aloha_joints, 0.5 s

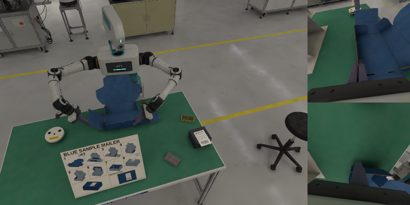R joints 109 46 -113 70 -47 80 102, 545 -245 84, -4 46 -89, -100 -9 0, 0. L joints 91 41 -97 81 -51 56 -60, 554 80 44, 5 -69 -72, -100 -8 0, 3. Torso joints 255. Base. Camera 1448 127 1182, -69 8 -72, 12 99 -1
[1.592, 0.722, -1.700, 1.407, -0.883, 0.980, -1.042, 0.02, 1.909, 0.803, -1.980, 1.218, -0.823, 1.388, 1.778, 0.00, 0.255, 0.000, 0.000, 0.000]

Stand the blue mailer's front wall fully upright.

[1.580, 0.720, -1.705, 1.407, -0.895, 0.962, -1.043, 0.00, 1.942, 0.784, -1.953, 1.219, -0.816, 1.423, 1.824, 0.09, 0.255, 0.000, 0.000, 0.000]
